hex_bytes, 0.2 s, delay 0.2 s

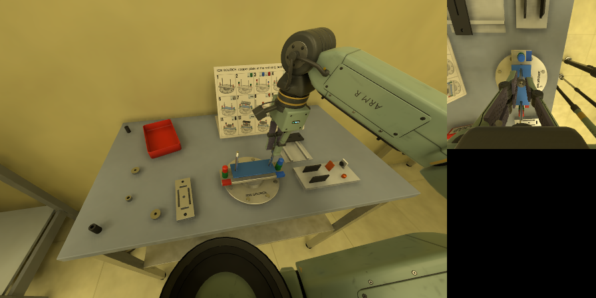R 154 321 323, 1 100 0, 16 0 -99, 15. Base. Head 2 45. Camera 1329, 0 71 70, 100 0 0

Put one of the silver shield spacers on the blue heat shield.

7FF7FF951800800800E6E800800800800800
